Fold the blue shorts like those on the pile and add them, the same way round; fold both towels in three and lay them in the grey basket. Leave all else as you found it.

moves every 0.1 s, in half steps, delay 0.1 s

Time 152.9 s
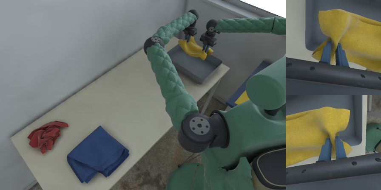C554 R619748542500600500571500430011e727658482 L589748572500600500571501430012e518676466

hold
R498496497
hold
hold
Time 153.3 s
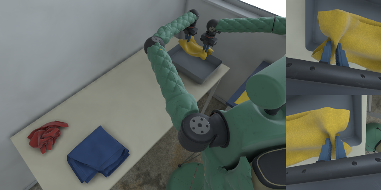C554 R620748542500600500571500430011e727658482 L590748572500600500571500430012e518676466

L500498497
hold
hold
R499504498 L499502498
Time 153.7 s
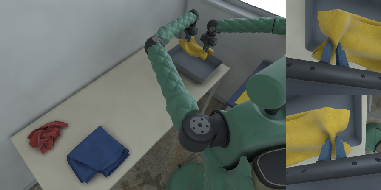C554 R620748542500600500571500430011e727658482 L590748572500600500571501430012e518677466

R503514500 L503512500
R508524504 L506524505
R510532507 L509532508
R512536509 L509536506
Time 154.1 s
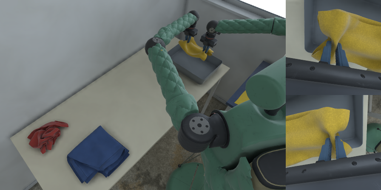C554 R621751543500600500571500430011e727660482 L590751573500600500571500430012e520679467

R509536508 L508534504
R506534505e484528509 L506532505
R505534504e478524511 L505534504
R506534505 L505536504
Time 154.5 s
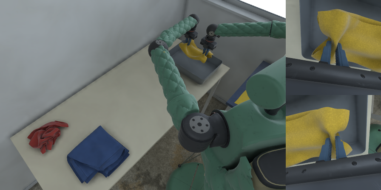C554 R623760545500600500571500430011e727664483 L593760575500600500571500430012e524684468

R506536505 L504536505e552534509
R505536504 L505536504500502500500
R504536502 L505536504
R504536502 L504536502
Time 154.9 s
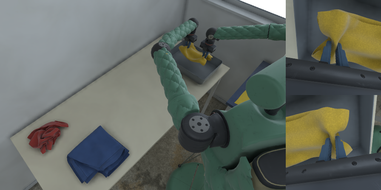C554 R625768547500600500571500430011e726668484 L594768577500600500571500430012e529688469

R504536502 L501536502
R503536500 L502536499
R503538500 L503536498
R501536502e477532510 L502536499
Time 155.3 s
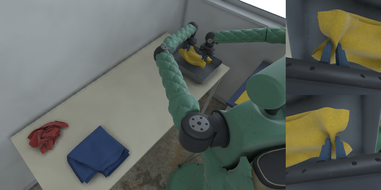C554 R626777548500600500571500430011e726673484 L595777578500600500571500430012e532694469

R499536498e474530512 L499536498
R494532492e473528510 L494532492
R489532486 L488530487
R484528482 L481528482
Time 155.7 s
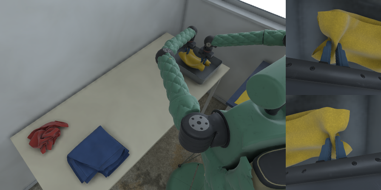C554 R626786548500600500571500430011e723677485 L595786577500600500571500430012e535699468

R480530477 L480530477e506528495
R482532479 L482532479e514526499
R485530484 L485530484
R490526490 L489526488
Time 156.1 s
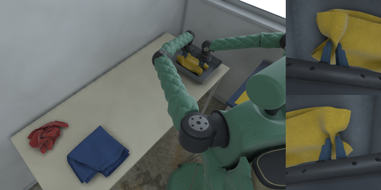C554 R622793544500600500571500430011e721681486 L592793574500600500571500430012e530702467

R494522492 L493518490
L498508494
hold
R499498498 L499498496
